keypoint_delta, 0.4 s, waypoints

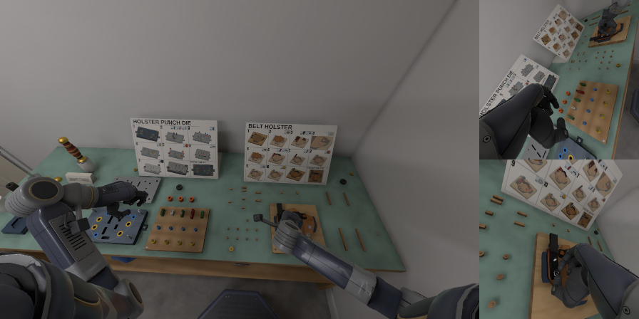R 177 728 280, 0 100 0, 50 0 87, 3, tips 17 33 107, 19 58 108, 7 45 65, -10 43 58, -21 41 52. L -338 536 265, 0 100 0, -67 0 -74, 10, tips 17 -29 107, 18 -65 108, 6 -44 74, -10 -40 66, -22 -39 59. Base. Head 3 48. Camera 769, 0 74 67, 100 0 0

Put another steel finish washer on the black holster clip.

R501501500502501504497501496t501505498i501495497m500500501r500499500l500500500 L500500500497500497503500504t500500500i500500500m500500499r500500499l500500500 E501500
